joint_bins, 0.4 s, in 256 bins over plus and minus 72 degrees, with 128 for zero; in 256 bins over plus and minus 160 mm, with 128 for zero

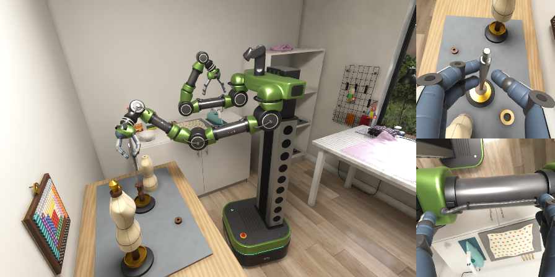R joints 2 79 131 1 110 -1, 252 -230 1283, 0 0 -100, 100 0 0, 126, tips 0 -75 146, 12 74 147, -12 74 147. L joints -10 69 59 -47 -91 166, 771 278 1153, -13 69 -71, 98 18 0, 14, tips 0 16 145, 12 -15 146, -12 -15 146. Torso joints 485. Base. Camera 575 1137 1599, -17 -89 -43, -98 21 -5

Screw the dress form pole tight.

128 128 128 128 128 128 255 128 128 128 128 128 128 128 128 128 128 128 128 128 128 128 19 128 125 128 128 131 128 128 131 128 128 128 128 128
